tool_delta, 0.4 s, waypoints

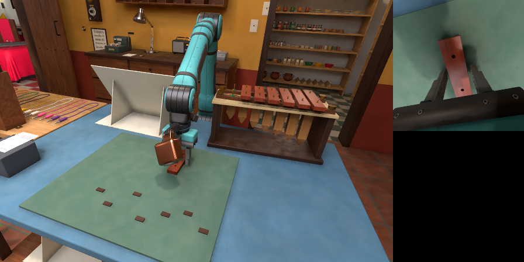R -40 446 623, 0 100 0, 95 0 -32, 48. Base. Camera 1248, 2 47 88, 100 -4 0

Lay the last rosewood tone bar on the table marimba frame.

R499500501500500500497 B500500500
